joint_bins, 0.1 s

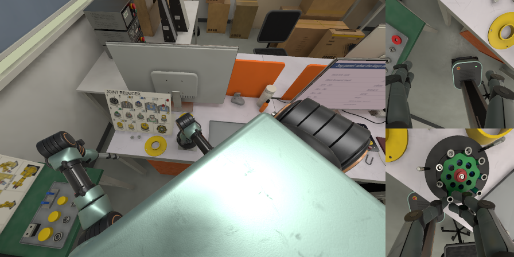R joints -5 -5 99 -9 -91 87, 398 -231 125, 4 -7 -100, 3 -100 7, 1, tips 0 -10 146, 12 11 147, -12 5 145. L joints 17 -6 93 -6 -110 81, 501 200 243, 0 0 -100, -16 -99 0, 126, tips 0 75 145, 12 -74 147, -12 -74 147. Torso joints 892. Base. Camera 106 -40 886, 39 -30 -87, -60 -80 0

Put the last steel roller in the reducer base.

128 128 127 128 129 128 0 128 128 128 128 128 128 128 128 128 128 128 128 128 128 128 255 128 128 128 128 128 128 128 128 128 128 128 128 128
